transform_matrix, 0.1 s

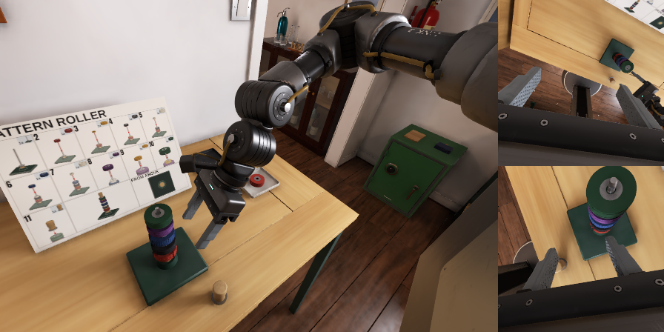R 454 -105 166, 17 48 -86, 94 -35 0, 69. L 571 157 513, 0 0 -100, 0 -100 0, 110. Camera 205 89 582, 45 -64 -62, -76 -64 11
right matrix: 0.298 0.938 0.174 0.454 0.806 -0.345 0.481 -0.105 0.512 -0.003 -0.859 0.166; gripper: 0.069
left matrix: 1.000 0.001 -0.002 0.571 0.001 -1.000 0.000 0.157 -0.002 0.000 -1.000 0.513; gripper: 0.110

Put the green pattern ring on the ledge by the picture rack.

right matrix: 0.252 0.939 0.235 0.490 0.673 -0.344 0.654 -0.110 0.695 -0.006 -0.719 0.201
left matrix: 1.000 0.001 -0.001 0.571 0.001 -1.000 0.000 0.158 -0.001 0.000 -1.000 0.513
